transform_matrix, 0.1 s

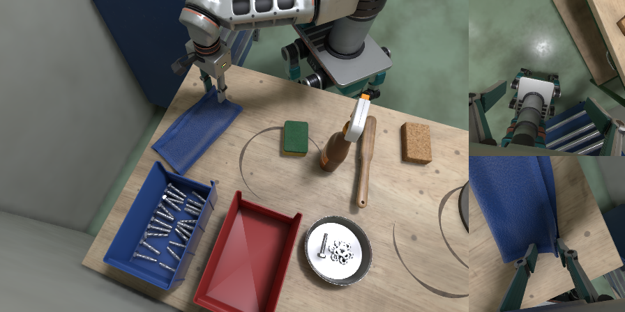R 292 -752 32, 0 0 -100, -90 -43 0, 40. L 417 -39 251, 0 0 -100, 0 -100 0, 144. Camera 782 -880 709, -37 13 -92, 40 91 -3
right matrix: 0.433 -0.902 -0.002 0.292 -0.902 -0.433 0.001 -0.752 -0.002 0.001 -1.000 0.032; gripper: 0.040
left matrix: 1.000 0.001 0.000 0.417 0.001 -1.000 -0.001 -0.039 0.000 0.001 -1.000 0.251; gripper: 0.144

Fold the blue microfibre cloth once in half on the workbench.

right matrix: 0.435 -0.901 -0.002 0.291 -0.901 -0.435 0.002 -0.753 -0.002 0.001 -1.000 0.032
